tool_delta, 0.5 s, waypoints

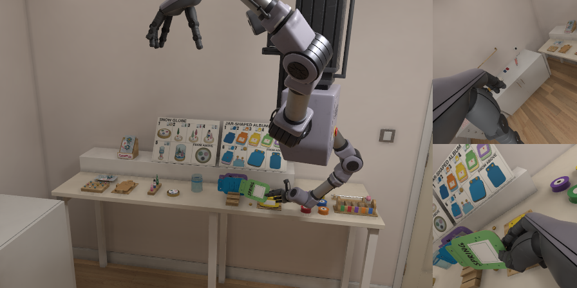R 295 837 1820, -88 34 35, 43 21 88, 0, tips 15 44 122, 21 55 124, 5 55 123, -12 43 55, -28 40 51. L -98 30 982, 0 100 0, 93 0 -37, 96, tips 15 12 123, 26 -105 124, 5 -106 125, -16 -106 122, -40 -102 103. Base. Camera 1783, 1 29 96, 100 -2 0

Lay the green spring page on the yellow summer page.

R492509460488519537500t504526486i499484493m500489494r500500500l500499501 L500500500 B500500500
